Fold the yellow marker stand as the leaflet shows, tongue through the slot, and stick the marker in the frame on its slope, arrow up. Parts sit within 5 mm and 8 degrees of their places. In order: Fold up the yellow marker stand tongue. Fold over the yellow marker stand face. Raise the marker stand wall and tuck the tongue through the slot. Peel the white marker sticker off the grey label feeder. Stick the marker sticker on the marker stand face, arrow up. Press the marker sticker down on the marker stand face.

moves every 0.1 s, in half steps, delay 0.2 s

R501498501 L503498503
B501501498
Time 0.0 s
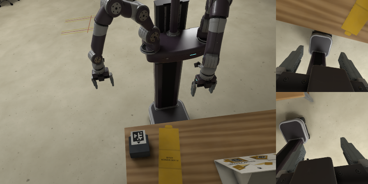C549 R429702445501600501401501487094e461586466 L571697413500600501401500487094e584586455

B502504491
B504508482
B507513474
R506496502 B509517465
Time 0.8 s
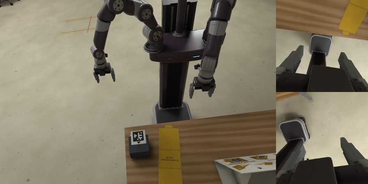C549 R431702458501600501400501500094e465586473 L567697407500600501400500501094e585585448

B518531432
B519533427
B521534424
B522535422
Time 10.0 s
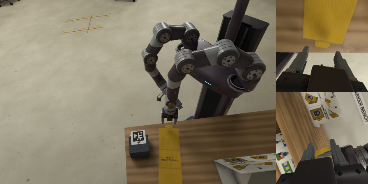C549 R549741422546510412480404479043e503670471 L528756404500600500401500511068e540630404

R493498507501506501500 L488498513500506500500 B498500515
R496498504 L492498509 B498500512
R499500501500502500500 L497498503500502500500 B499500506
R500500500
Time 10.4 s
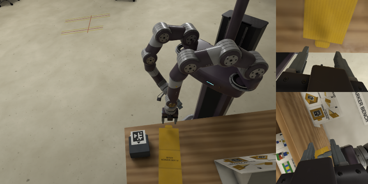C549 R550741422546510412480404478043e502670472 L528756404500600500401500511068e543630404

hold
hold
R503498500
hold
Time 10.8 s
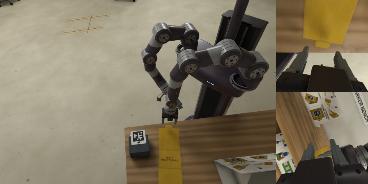C549 R549741422546510412480404479043e502670472 L528756404500600500401500511068e543630404

hold
L503518500
L501538501
L501548501
L501548501
L503538500
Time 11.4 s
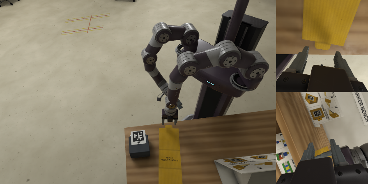C549 R549741422546510412480404479043e502670472 L528760404500600500401500511068e543634404

L503522500
L503508500
hold
hold
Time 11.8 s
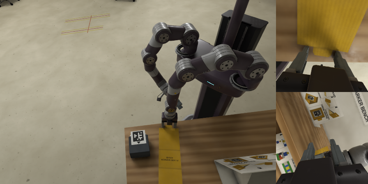C549 R549741422546510412480404479043e502670472 L528769404500600500401500511068e542643404

L503502500
L503504500
hold
hold
L503502500
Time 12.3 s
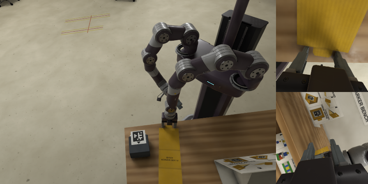C549 R550741422546510412480404479043e502670472 L528769404501600500401501511068e542643404

L503500500501500501460
L503500500501500501460
L503500500499500501460
L503500500499500501490
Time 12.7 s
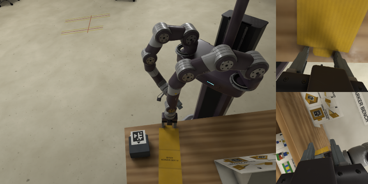C549 R549741422546510412480404479043e502670472 L528769404501600500401500511051e542643404

L503500500500500500490
L503500500501500501490
hold
hold
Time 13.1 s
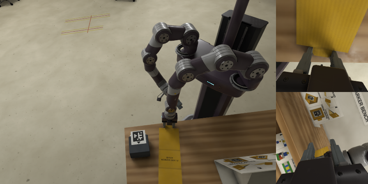C549 R549741422546510412480404479043e502670472 L528769404501600500401501511048e542643404

hold
hold
hold
L503498500503500500500
L503498500506500500500e499500492
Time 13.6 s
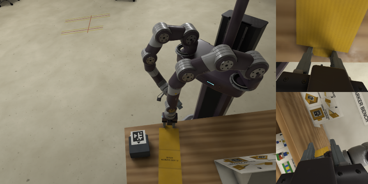C549 R549741422546510412480404479043e502670472 L528769404500600500401500511048e542643404

L501496499507500501500
L501496499508500499500
L501496501514500499500
L501494501521500497500
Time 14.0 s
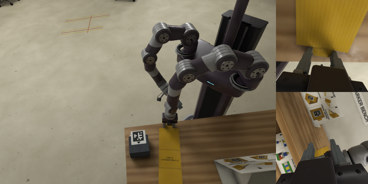C549 R549741422546510412480404479043e502670472 L528769404500600503401500511048e543643402

L501494499528500496500
L503494497532500497500
L501494499537500498500
L501494499538500496500
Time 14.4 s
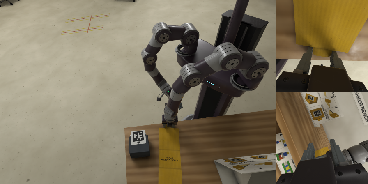C549 R549741422546510412480404479043e502670472 L528768404502599515401500511048e548645396

L503494497538500496500
L503494497537500498500
L503496497535500497500
L504494496534502495500
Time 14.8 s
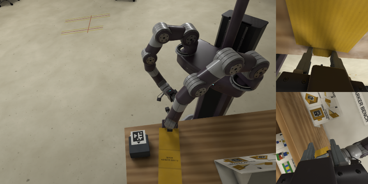C549 R549741422546510412480404479043e502670472 L528767404505589544401500511048e550651385

L515482495520506499500
L528468496504510501500
L537458498497514500500
L541454499496516502500
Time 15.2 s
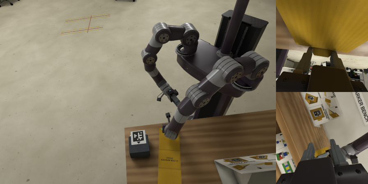C549 R549741422546510412480405479043e502670472 L529765403508577563401500513048e552658377

L545458497496520502500
L549462496494522500500
L553466494494524500500
R501500499 L555468495493526502500
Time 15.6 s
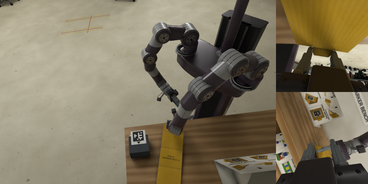C549 R550741422546510412480404479043e502670472 L537756402513579560403498525048e553646377

R498502487 L556472494493526502500
R496504475 L558474495492526501500
R492508464 L559476494492526501500
R488510457 L560476492493526502500
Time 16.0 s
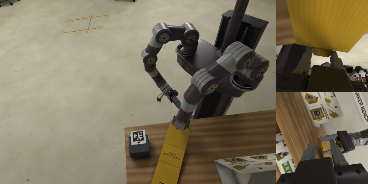C549 R549741422546510412479404479043e503670470 L547750401521582554408497540048e556635378

R486510453 L560476492493526502500
R487510454 L558478495493526502500
R489508461 L549482496494522500500
R493504469 L537486495494516500500
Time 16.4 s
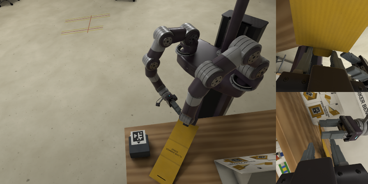C549 R547743413546510412480405478043e505671458 L560744400529585545417498556048e559627380

R496502483 L521492497497510500500
L508496499
hold
hold
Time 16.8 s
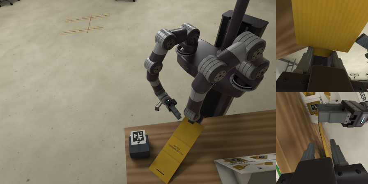C549 R545745405546510412480405478043e507672452 L569741399533587537427499568048e561622381

hold
hold
R512500481
R522504460
R530504449
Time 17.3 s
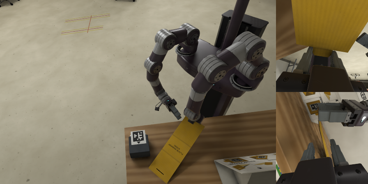C549 R544745405546510412480405478043e507672452 L569741399534587537427500569048e561622381

R529504446
R526504453
R521502465
R510500482
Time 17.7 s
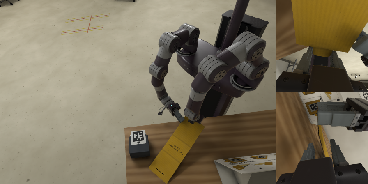C549 R550746395546510412480405478043e515673440 L569741398534587537427500569048e561622381

R504500496
hold
R501498501500500500460
R501498501500500500460
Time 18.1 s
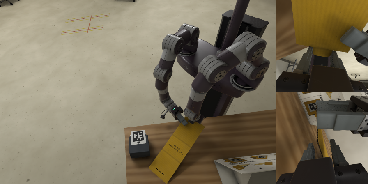C549 R552747390546510412480405478043e519673435 L569741398534587537427499569048e561622381

R501498501500500500463
hold
hold
hold
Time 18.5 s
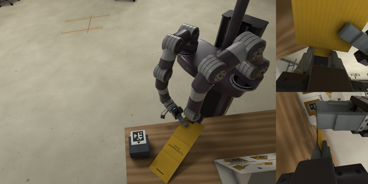C549 R553747390546510412480405478006e519673435 L569741398534587537427500569048e561622381

hold
hold
R500500503
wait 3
L503496503499500499519
L507494507499498499500
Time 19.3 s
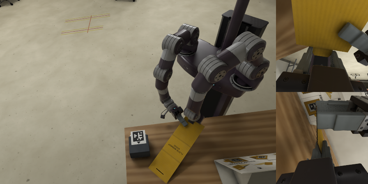C549 R552747390546510412479405478005e519673436 L569741399534587537427499569048e561622381

L518488519496488496500
R500496500 L527482530490476491500
R500488500509500492500 L526484528488472489500
R499480499517500483500 L520486520490472491500
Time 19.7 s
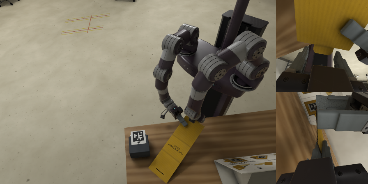C549 R552747390546510412479405478005e519673436 L570740400534587537426501567067e561621383

R498478496520500480500 L507476507488474492500
R497478495520500480500 L500464497488474492500
R498478496520498480500 L494458495488472492500
R500478497520498480500 L494460495485472492500
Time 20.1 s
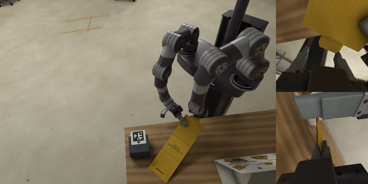C549 R552744390547515413470410468005e518667434 L575735404533588535413514547067e563616386

R500480500520500480500 L495462493487474494500
R500482500521500479500 L495462493487474494500
R501482499520500478500 L495462493486472495500
R503482500519500479500 L494464495486472495460
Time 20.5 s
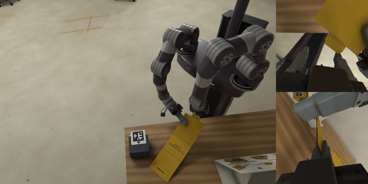C549 R551739389550522416458421455005e516659432 L573727403530590533406522526067e566606387

R501482501520498480500 L493464493486472498460
R501484501521498479500 L492466491486472498460
R503484503521500479500 L491470489486472498472
R504486504520500480500 L486478485484472500500
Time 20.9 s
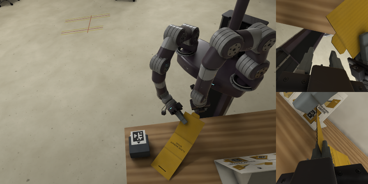C549 R551736389553526419448435445005e514652430 L572720401527592529404526505043e570597389

R504488504520500480500 L486484485483472501500
R504490504520500480500 L488486487485472502500
R506488505520498480500 L488488487485472502500
R507490507520498480500 L491492489483470504500
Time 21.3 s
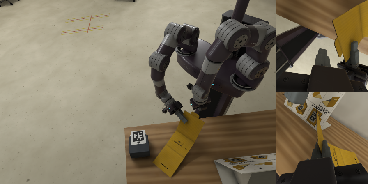C549 R551733389558531424438456435005e513646429 L569713398520595522406525478000e574591390

R509492508521500479500 L491496492483470507500
R509494508521500479500 L493498493485470508500
R510494509520500480500 L494500495485470508500e508494512
R510496509519500482500 L496502496486472509500e508496512
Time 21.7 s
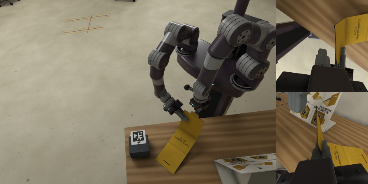C549 R553731390563534430433477429005e512643429 L566712395513598514413518454000e576588392

R507496507511500488500 L495500493488476508500
R504498504 L489500488491480508500
L486500485491484508500
L488500484491486508500e487498497
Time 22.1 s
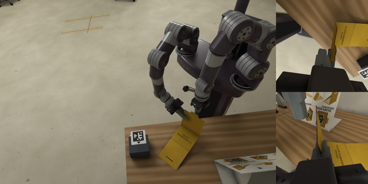C549 R554730392566535434431494428005e512642428 L565712394506600507423508437000e577587394

L485502481495490503500e490504494
L482504478e489510488
L485508484499500501500e488512489
R503500503500498500500 L491512492e490514494
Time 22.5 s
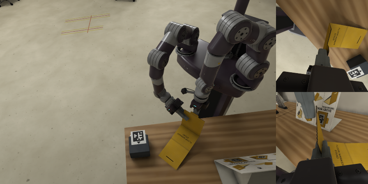C549 R554730392567534434431494428005e512642428 L561713389500600500431501427000e574587393

L497512497e490512496
L499508499e493510496
L500504500e496506499
L500500497e499502499
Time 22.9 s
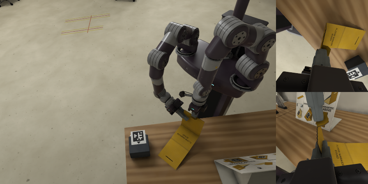C549 R554731392567535434431495428005e512642428 L559715387500600500432500427000e572589391

L489488485e504496493
L473482470e503494484
L456498453e488510471
L443520438e471532461
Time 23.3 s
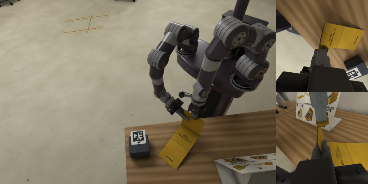C549 R554731392567535434431495428005e512642428 L558715386500600500432500427000e572589390

R500498500 L441536434
L445548438
L453560448
L459572456
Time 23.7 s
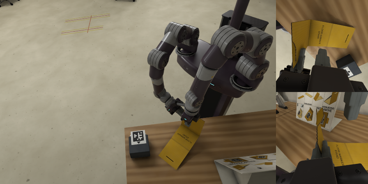C549 R554730392567534434431494427005e512642428 L545718373500600501432501427000e567595382

L467580465
L476588476
L486592485
L495594493
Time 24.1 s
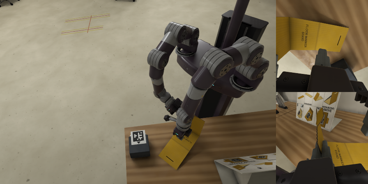C549 R554730392567534434431494427005e512642428 L536734363501600501432501427000e558611374

L499588499
L501580501
L506564508
L512548513
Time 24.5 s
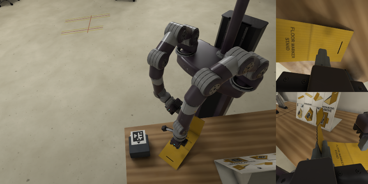C549 R554730392567534434431494427005e512642428 L533755360501600501432501427000e553631370

L515534516
L514524515
L509512511
L503500503
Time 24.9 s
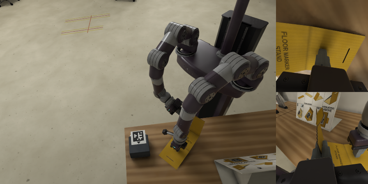C549 R554730392567535434432494427005e512642428 L535765362500600500431500427000e551641370

L495480493
R500500500501500499500 L485462484500500500533
R496510496508500491500 L474452472501500499500
R491522489516500485500 L467452462503500497500
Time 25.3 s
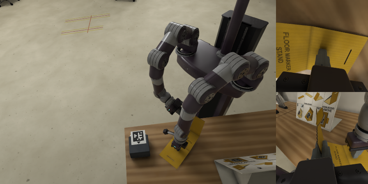C549 R554730392567534434431494427005e512642428 L536767363500600500431500427000e551641370

R485532484522500482500 L461458457503500497500
R482536481526500477500 L458466454504500496500
R480536480525500474500 L455472452505500494500
R482534481527500476500 L455476452505500494500
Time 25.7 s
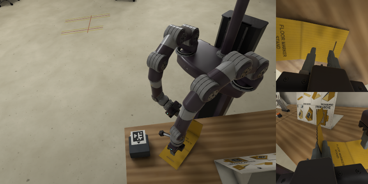C549 R552735390571534438432509427005e511646427 L528756355501600502431502427033e552635368

R483532483527502476500 L462480458504500496500
R483530483524502476500 L473486468503500497500
R483528483524502476500 L485492484
R483526483527502476500
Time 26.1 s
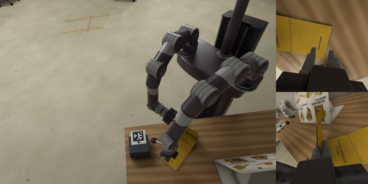C549 R548742386577532445436534431005e509656426 L519752345505600505432508427033e552639363

R485526484527500476500
R486522485526500477500
R490516491519502482500
R493512493513502488500
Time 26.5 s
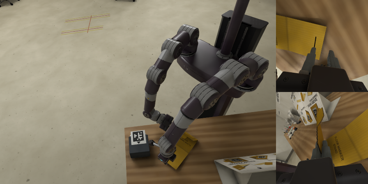C549 R544749381582528450445558441005e510668426 L516751342506600506432509427033e552640363

R497506497508502494500
hold
hold
hold
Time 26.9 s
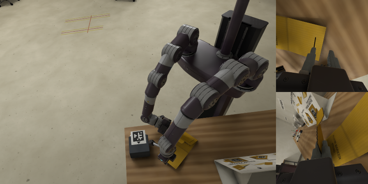C549 R542753379585524454453572450005e511676427 L516751342506600506432509427033e552640363

hold
hold
L500498503
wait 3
L502516507
L503536511500502500500
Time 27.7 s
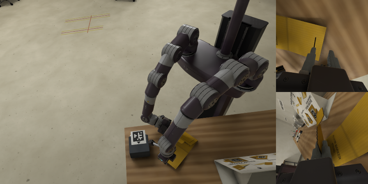C549 R542753379585524453452572450005e511675427 L516751342506600506432509427033e552641363

L505546512501504501500
L506548514500504503500
L511540515499502501500
L515526516
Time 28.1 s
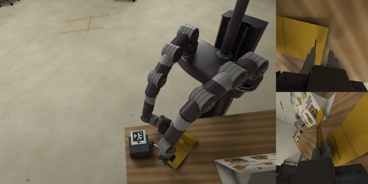C549 R542753379585524453452573450005e511675427 L517759344506600507430509429033e551647363

L514512515
L512500513
R501498501499500499500 L512484513
L512470511
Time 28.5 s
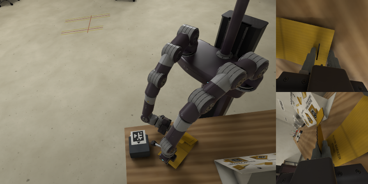C549 R542753379585524454453573451005e511675427 L519764347506600506430508429033e551650364

L514456515
L520446520
L526442525
L530442529
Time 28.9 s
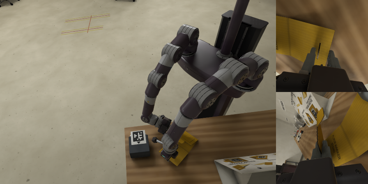C549 R542753380586523454454574451005e511676427 L521757349505600505430507429033e551642365

L535446533
L538452536503500497510
L538458539
R500498500 L539464540501500499511
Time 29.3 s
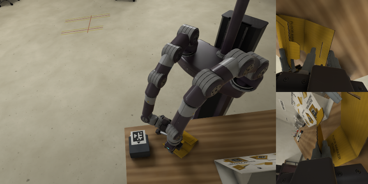C549 R542753379586523454453573450005e511676427 L527745355505600506430507429036e553627368

L533476535
L524490524501500499511
L521498519
L519498517
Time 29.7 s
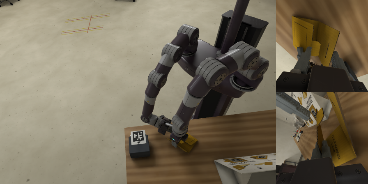C549 R542753379585523454453573450005e511676427 L534738363505600506430508429066e556617372

L520498520
L517500517
L511500512
hold
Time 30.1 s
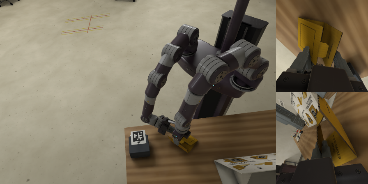C549 R542753379585523454453573450005e511676427 L538738366505600506430508429066e557615373

hold
hold
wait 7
R501500501501500499500
hold
